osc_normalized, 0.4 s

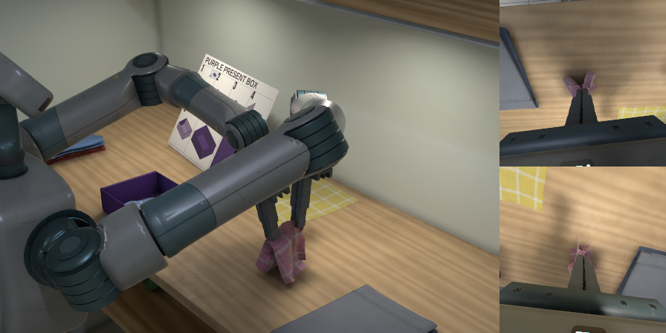R 644 -93 910, -13 0 -99, 7 -100 -1, 2. L 566 -99 909, 23 1 -97, -8 100 0, 2. Base. Camera -381 -1306 1754, 54 73 -41, 79 -61 -3

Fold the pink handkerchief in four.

[-0.089, 0.155, 0.301, 0.000, 0.034, -0.031, 0.99, -0.095, 0.165, 0.303, 0.001, -0.024, -0.028, 1.00, 0.000, 0.000, 0.000]
